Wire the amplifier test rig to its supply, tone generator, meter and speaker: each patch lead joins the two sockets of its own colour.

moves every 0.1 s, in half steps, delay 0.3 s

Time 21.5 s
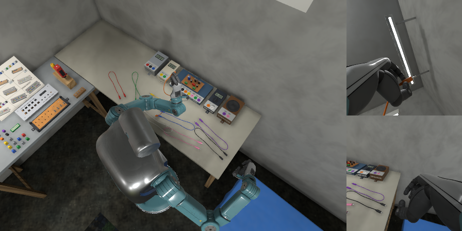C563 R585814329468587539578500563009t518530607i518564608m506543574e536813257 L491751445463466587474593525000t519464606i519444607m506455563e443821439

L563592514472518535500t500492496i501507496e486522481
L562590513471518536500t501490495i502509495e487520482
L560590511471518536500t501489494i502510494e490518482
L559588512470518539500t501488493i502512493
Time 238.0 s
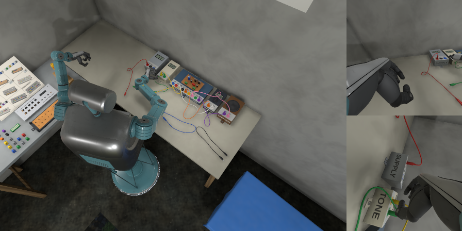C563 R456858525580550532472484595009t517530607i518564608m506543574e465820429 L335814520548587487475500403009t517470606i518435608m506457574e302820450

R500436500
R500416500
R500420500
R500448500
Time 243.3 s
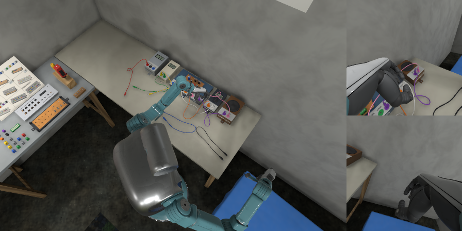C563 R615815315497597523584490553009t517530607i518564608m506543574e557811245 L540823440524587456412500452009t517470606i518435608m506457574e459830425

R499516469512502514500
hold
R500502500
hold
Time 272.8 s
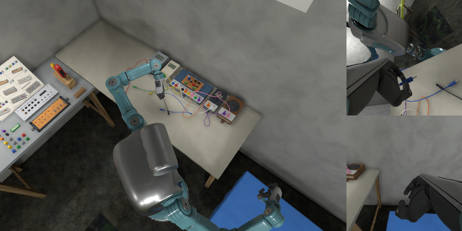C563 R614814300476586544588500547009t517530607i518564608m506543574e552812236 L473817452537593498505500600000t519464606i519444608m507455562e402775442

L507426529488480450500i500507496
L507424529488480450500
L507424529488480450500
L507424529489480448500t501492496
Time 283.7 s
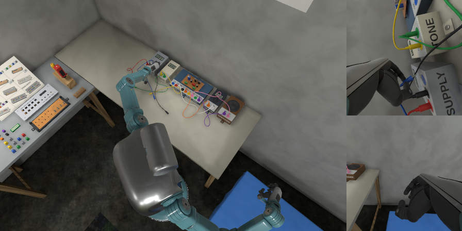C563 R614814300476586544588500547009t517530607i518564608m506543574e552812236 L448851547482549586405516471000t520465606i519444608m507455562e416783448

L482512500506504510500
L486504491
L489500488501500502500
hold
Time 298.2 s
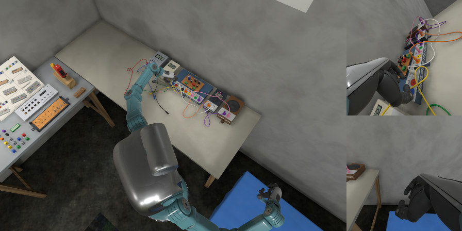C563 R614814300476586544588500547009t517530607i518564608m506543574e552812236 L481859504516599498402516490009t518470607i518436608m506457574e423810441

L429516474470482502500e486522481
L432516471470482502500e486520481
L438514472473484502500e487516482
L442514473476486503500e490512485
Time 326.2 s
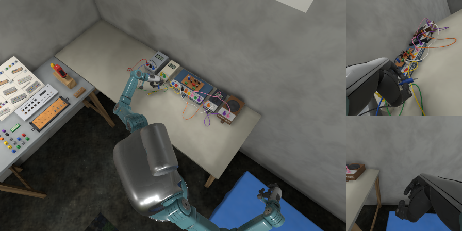C563 R614814300476586544588500547009t517530607i518564608m506543574e552812236 L462854496521597507406522476000t518465607i519444608m506455563e405821424

L545478524555506505500t500491496i500508496
L546478526555504505500t501492496i501507496
L548476527555502508500t501491495i502508496
L550476530553500509500t501490494i502509495
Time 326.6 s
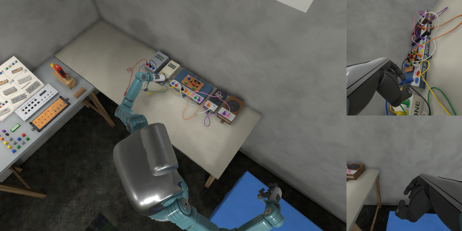C563 R614814300476586544588500547009t517530607i518564608m506543574e552812236 L472849503520588544404526492000t518465606i519444607m506455562e407825421

L554478535553498509500t500491495i501508496
L554498535549498508500t500490495i501509495
L549526532542496509500t501488494i502511494
L530554519527496506500t501487492i502512493
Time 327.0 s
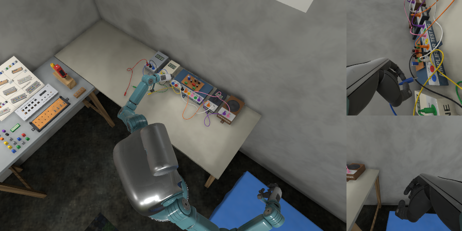C563 R614814300476586544588500547009t517530607i518564608m506543574e552812236 L481844510517569571403522501000t518465606i519444608m506455562e410828420

L512572505t501485491i501513491
L502570499i499512492
L499556498t502490495i497508496
L498532501t502492496i500507496m500499500
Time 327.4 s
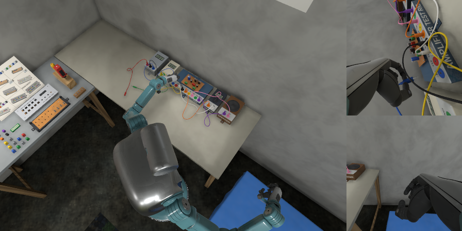C563 R614814300476586544588500547009t517530607i518564608m506543574e552812236 L489850515512549586401517504000t517464606i523445607m506455562e418832419

Lt501493497i501507497
hold
hold
hold
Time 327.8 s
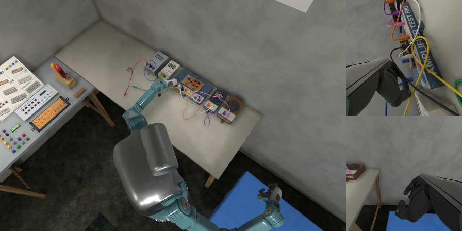C563 R614814300476586544588500547009t517530607i518564608m506543574e552812236 L489859516512549586402517504000t518464606i519444608m506455562e417832419

L497508503500502503500
L493514504500504503500
L489512499
L486502491
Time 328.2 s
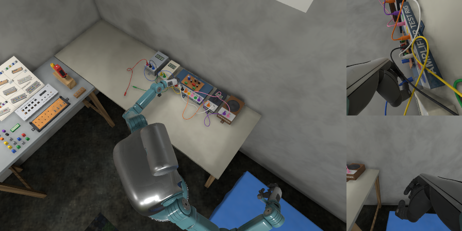C563 R614814300476586544588500547009t517530607i518564608m506543574e552812236 L489860516512550586401516504001t518465606i518444608m506454562e417831420

L491500489
L496502493
L499502498
hold
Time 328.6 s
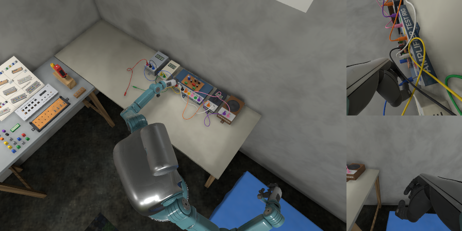C563 R614814300476586544588500547009t517530607i518564608m506543574e552812236 L487861514513550586401516506001t518465606i518444608m506454562e414830420

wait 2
L499500498
L497500500
L497502500
L500506500
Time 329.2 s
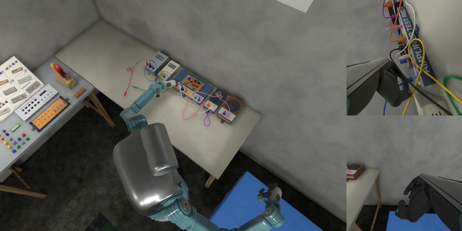C563 R614814300476586544588500547009t517530607i518564608m506543574e552812236 L486861514513550586401516505001t518465606i518444608m506454562e414830420

L500510500
L500512500
L500510500
hold
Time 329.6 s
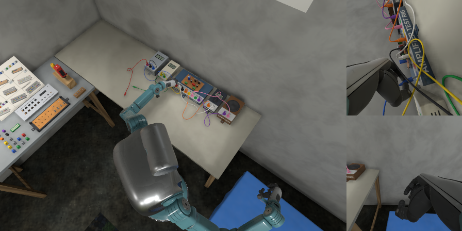C563 R614814300476586544588500547009t517530607i518564608m506543574e552812236 L486862514513550586401516506001t518465606i518444608m506454562e413830420

Lt501491495i502509495
L499504498t501489494i502510494
Lt502488493i503512493
Lt502484491i503515490m500501501
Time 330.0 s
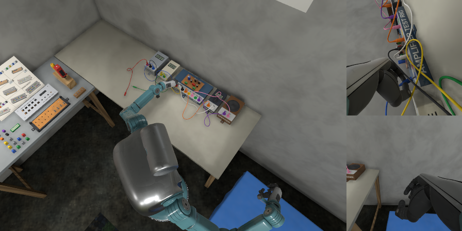C563 R614814300476586544588500547009t517530607i518564608m506543574e552812236 L486863514513550586401516505000t517464606i518444608m506454562e413829420

L502504496t504476484i505522483
L503504492t504473480i506525480
L504506489i506525479
L505508488t505473479
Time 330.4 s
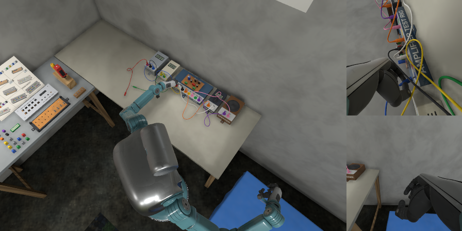C563 R614814300476586544588500547009t517530607i518564608m506543574e552812236 L486863514513550586401516505000t517464606i518444608m506455562e413829420

L502514490t506472479i507526478
L499520493
L498524494
L496530493
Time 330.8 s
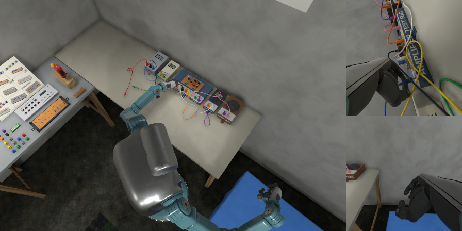C563 R614814300476586544588500547009t517530607i518564608m506543574e552812236 L486863513513549586401516505000t516463606i518444608m506455563e413830419

L498536491e495494504
L498538494e497494505
Le497494503
L495530494
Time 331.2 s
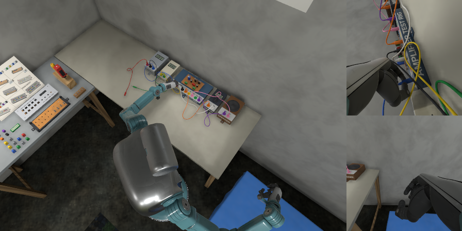C563 R614814299476586544588500547009t517530607i518564608m506543574e552812236 L486865513513548587402517506000t515463606i518443609m506455563e412829420

hold
hold
L498518494
L498508494
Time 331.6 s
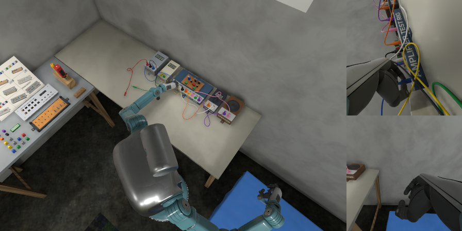C563 R614814299476586545588500547009t517530607i518564608m506543574e552812236 L486867513513548587402517505000t513462606i518442609m506455563e412828421

L498500494
L498494494
hold
L496500495
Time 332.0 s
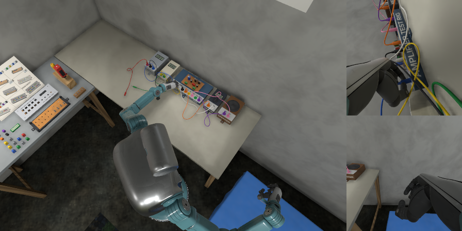C563 R614814299476586544588500547009t517530607i518564608m506543574e552812236 L486867513513549586401516505000t513462606i518442609m506455563e413829419

hold
hold
hold
Lt507475482i506526480
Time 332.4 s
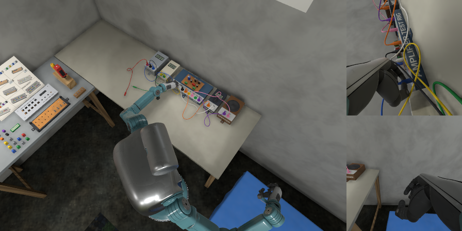C563 R614814300476586544588500547009t517530607i518564608m506543574e552812236 L486866512513550586401516505000t514462606i518443609m506455563e413830419

Lt505487491i503514490m500501504
Lt504502498i500499497m500500506
Lt504508501i499493498m500502508
Lt503510502i499493499m500501507
Lt501507502i499495500m500500502
Lt500502500i500498500m500499503
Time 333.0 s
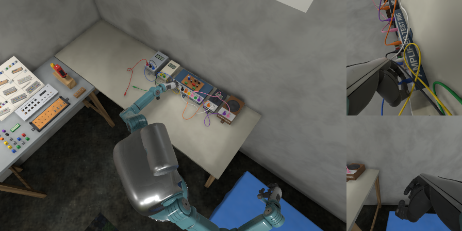C563 R614814300476586544588500547009t517530607i518564608m506543574e552812236 L486866512513550586401516505000t516463605i518440608m506456568e413830418

Li500501500
L500496497
L500490494
L498486486
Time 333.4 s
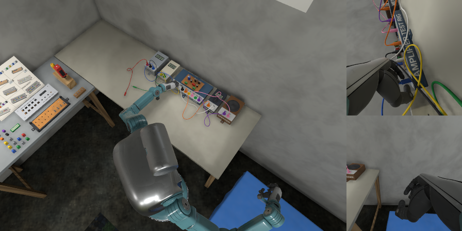C563 R614814300476586544588500547009t517530607i518564608m506543574e552812236 L486867512513550586401516505010t518471607i518435608m507457573e412830418

L498486473
L494488463
L493490456
L494494463
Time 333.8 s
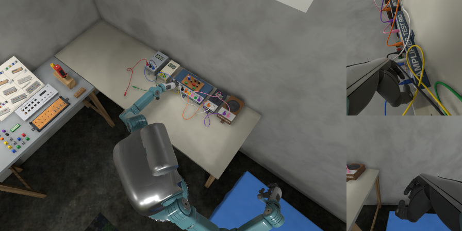C563 R614814300476586544588500547009t517530607i518564608m506543574e552812236 L486865510513550586401516506009t518470607i518436608m507457575e412831416

hold
hold
hold
L500470500
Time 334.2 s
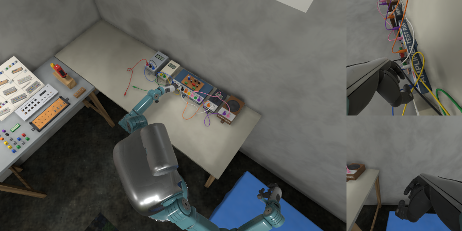C563 R614814300476586544588500547009t517530607i518564608m506543574e552812236 L484863502513550586401516505009t518470607i518436608m507456575e411836408

L496436495
L475416487e484498488
L456418477e464490481
L448438474e456486477
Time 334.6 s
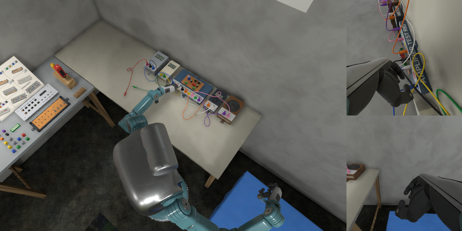C563 R614814300476586544588500547009t517530607i518564608m506543574e552812236 L484858502513550586401516506009t518470607i518436608m507456575e411836407

L453462477
L473484487
hold
L500500500501500502500
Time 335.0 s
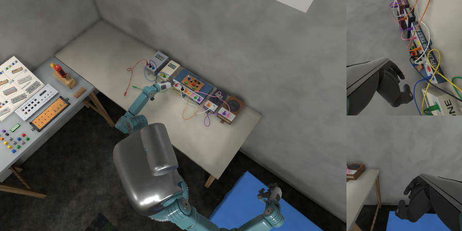C563 R614814300476586544588500547009t517530607i518564608m506543574e552812236 L477844498513550586401516506009t518470607i518436608m507456575e405834404

L500502500
hold
B500502504
B501505511
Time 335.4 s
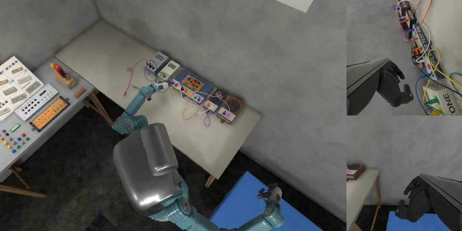C563 R614814300476586544588500547009t517530607i518564608m506543574e552812236 L473842496513550586401515506009t518470607i518436608m507456575e401833402

B502509520
B502512528
B503516535
B503519542
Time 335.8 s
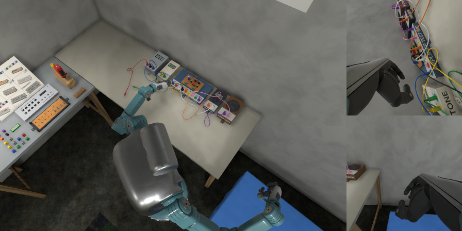C563 R614814302476586544587500549009t517530607i518564608m506543574e553812238 L471842497511549586401515504009t518470607i518436608m507456575e400833402

B504522548
B504524555
B504527561
B504529566
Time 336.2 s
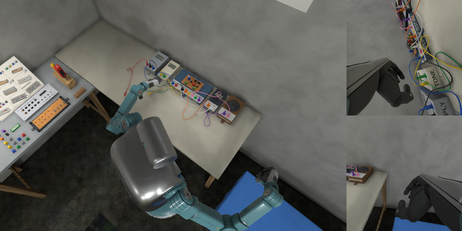C563 R612814329470586541581500559009t517530607i518564608m506543574e560812261 L447842505501550587401515492009t518470607i518436608m507456575e386833401

B505531571
B505533575
B505535578
B505536580
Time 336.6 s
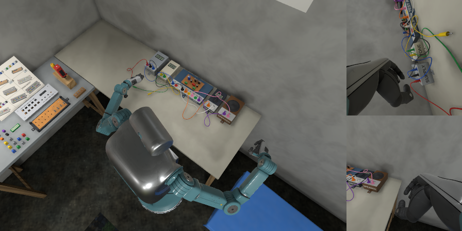C563 R605814364464586535570500571009t517530607i518564608m506543574e564812285 L413842510487550586404515477009t518470607i518436608m507456575e372833399

B505536582
B505536583
B505537583
B505537582
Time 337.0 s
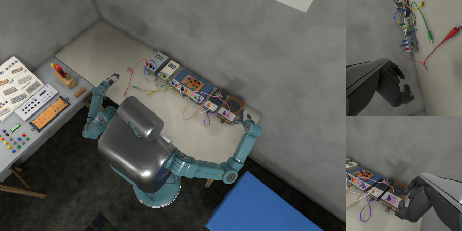C563 R585814411457586526552500586009t517530607i518564608m506543574e564812325 L364842509467550580412515455009t518470607i518436608m507456575e350833391

B504536580
B504535578
B505533576
B505531572
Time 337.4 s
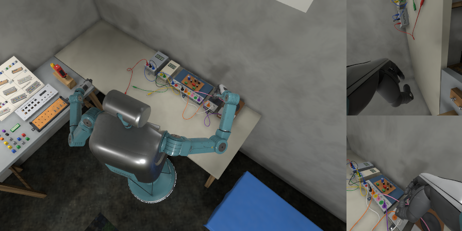C563 R552814455452586514529500596009t517530607i518564608m506543574e553812366 L313842494448550570426515434009t518470607i518436608m507456575e329833376

B504530567
B504528562
B504525557
B504522551
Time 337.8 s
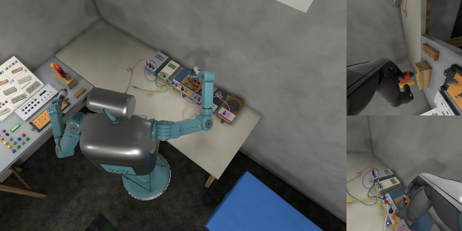C563 R512814486450586503506500600009t517530607i518564608m506543574e534812400 L272843470434550556443515419009t518470607i518436608m507456575e314833359

B504519544
B503516537
B502513529
B502510522
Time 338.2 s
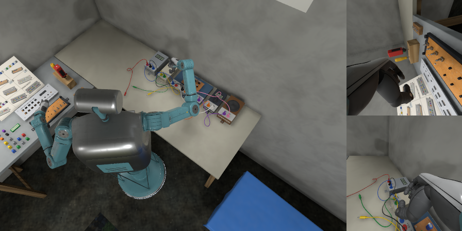C563 R475814505450586493487500599009t517530607i518564608m506543574e511812426 L242843443424550542460515410009t518470607i518436608m507456575e304833341

B501506514
hold
hold
hold
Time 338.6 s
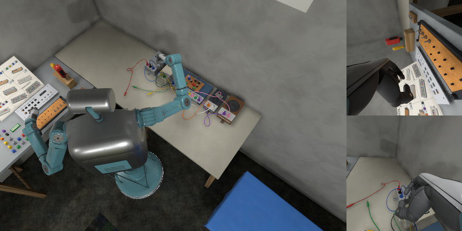C563 R459814510451587490479500598009t517530607i518564608m506543574e503812433 L231843430421550536467515407009t518470607i518436608m507456575e302833335

hold
hold
hold
hold
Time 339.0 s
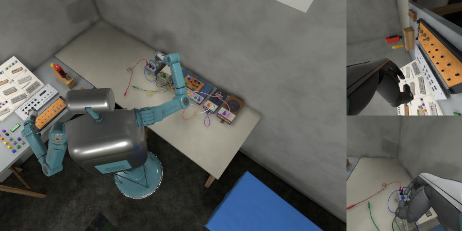C563 R458814511451586489478500598009t517530607i518564608m506543574e502812434 L230842429421549535468515407009t518470607i518436608m507456575e302833334

R476518497500494500500 L519486515503502492500
R451538495500488500500 L537474534507506481500
R430554492500480500500 L552464547512508468500
R421562492500474500500 L558458551513510460500
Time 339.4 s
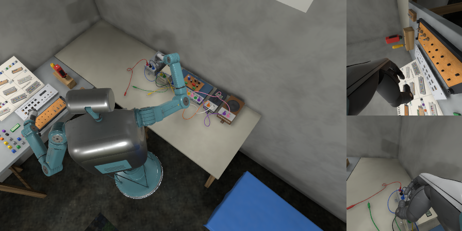C563 R457814511451586489478500598009t517530607i518564608m506543574e502812434 L231842429421550535468515407009t518470607i518436608m507456575e302833334

R417566490500470500500 L556456549509512455500
R416564489500466500500 L553458549505514451500
R414564490500464500500 L549462550499514448500
R416564491500462500500 L546464547495512446500
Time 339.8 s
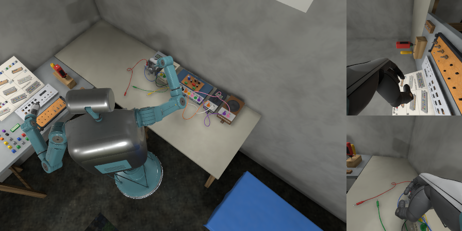C563 R440828508454586480460500592009t517530607i518564608m506543574e494819436 L244834440440566545468532411009t518470607i518436608m507456575e297834341

R416564491500460500500 L544464547491510447500
R417562490501460502500 L545464546486508448500e448470562
R416564489500462500500 L542464545481504448500
R414566490500464500500 L542466545478500447500
